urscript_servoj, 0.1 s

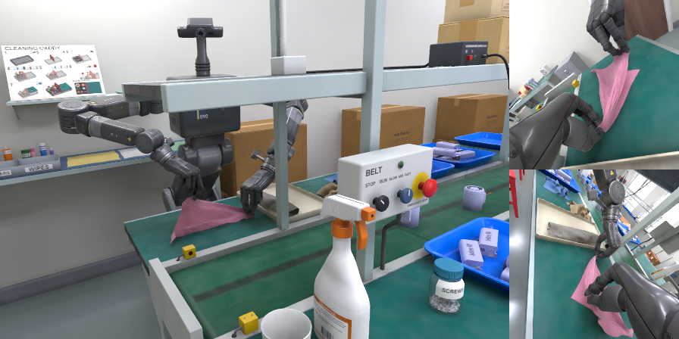R joints 80 74 -93 116 83 -35 -7, 433 -251 77, 5 5 -100, 67 74 7, 0, tips 13 42 125, 24 51 126, 6 57 126, -10 43 56, -22 42 51. L joints 91 4 -121 57 -27 26 116, 563 -108 29, 4 -17 -99, -21 96 -17, 0, tips 18 -36 123, 24 -51 125, 7 -45 125, -10 -43 56, -22 -42 51. Torso joints 245. Base. Camera 1482 -620 461, -83 49 -27, 51 86 -5
servoj([1.3888, 1.2969, -1.6251, 2.0304, 1.4410, -0.6146, -0.1191]) # right
rq_move(255) # right
set_thumb([0.013, 0.042, 0.125]) # right
set_index([0.024, 0.051, 0.126]) # right
set_middle([0.006, 0.057, 0.126]) # right
set_ring([-0.010, 0.043, 0.056]) # right
set_little([-0.022, 0.042, 0.051]) # right
servoj([1.5940, 0.0623, -2.1170, 0.9974, -0.4628, 0.4584, 2.0163]) # left
rq_move(255) # left
set_thumb([0.018, -0.036, 0.123]) # left
set_index([0.024, -0.051, 0.125]) # left
set_middle([0.007, -0.045, 0.125]) # left
set_ring([-0.010, -0.043, 0.056]) # left
set_little([-0.022, -0.042, 0.051]) # left
set_torso([0.245])
set_base([0.000, 0.000, 0.0000])

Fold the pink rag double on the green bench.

servoj([1.3959, 1.3017, -1.6165, 2.0257, 1.4763, -0.6274, -0.1530]) # right
set_thumb([0.016, 0.063, 0.118]) # right
set_index([0.020, 0.039, 0.121]) # right
set_middle([0.005, 0.047, 0.122]) # right
set_ring([-0.010, 0.042, 0.056]) # right
set_little([-0.021, 0.041, 0.052]) # right
servoj([1.5931, 0.0627, -2.1165, 0.9950, -0.4635, 0.4599, 2.0141]) # left
set_thumb([0.017, -0.049, 0.119]) # left
set_index([0.022, -0.045, 0.122]) # left
set_middle([0.005, -0.039, 0.121]) # left
set_ring([-0.011, -0.043, 0.056]) # left
set_little([-0.021, -0.042, 0.051]) # left
set_base([0.000, 0.000, 0.0001])
